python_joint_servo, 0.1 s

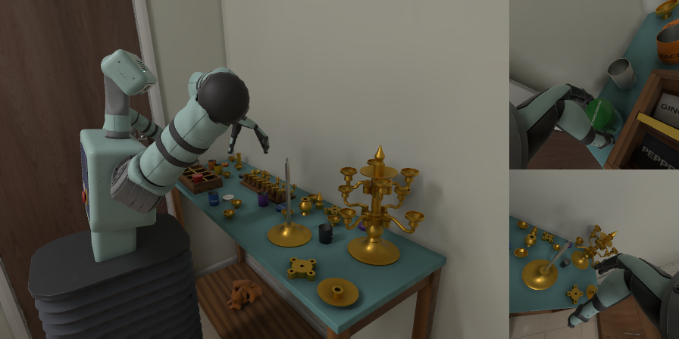R joints -35 139 87 129 145 -125 155, 359 -195 335, 0 -1 -100, 82 -57 1, 81, tips 13 -10 103, 18 89 104, 3 90 105. L joints 95 106 -128 88 78 -39 103, 402 674 42, 7 -10 -99, -37 -93 6, 58, tips 13 -4 104, 18 -75 105, 4 -74 105. Torso joints 205. Base. Camera -51 -950 580, 46 82 -33, 86 -51 -6
right.servo_j([-0.608, 2.422, 1.525, 2.258, 2.527, -2.176, 2.707])
right.gripper.move(0.081)
right.move_thumb(0.013, -0.010, 0.103)
right.move_index(0.018, 0.089, 0.104)
right.move_middle(0.003, 0.090, 0.105)
left.servo_j([1.655, 1.847, -2.229, 1.533, 1.360, -0.685, 1.797])
left.gripper.move(0.058)
left.move_thumb(0.013, -0.004, 0.104)
left.move_index(0.018, -0.075, 0.105)
left.move_middle(0.004, -0.074, 0.105)
torso.move(0.205)
base.move(0.000, 0.000, 0.000)

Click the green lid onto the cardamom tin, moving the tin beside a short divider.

left.servo_j([1.668, 1.849, -2.220, 1.547, 1.339, -0.726, 1.795])
left.move_thumb(0.013, -0.003, 0.104)
